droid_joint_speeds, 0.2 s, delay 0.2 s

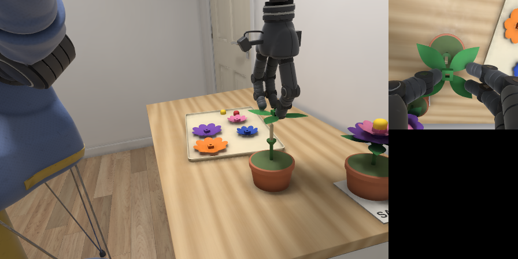R joints 33 129 -39 127 -68 27 61, 346 -682 195, 3 4 -100, 66 75 5, 36, tips 0 -29 177, 15 29 178, -15 30 178. Torso joints 558. Camera -220 -896 400, 72 57 -39, 58 -80 -11

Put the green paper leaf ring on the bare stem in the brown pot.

[0.02, -0.02, -0.06, 0.02, 0.03, -0.05, 0.01, 0.86, 0.000, 0.000, 0.000, 0.000, 0.000, 0.000, 0.000, 0.000, 0.000, 0.000]
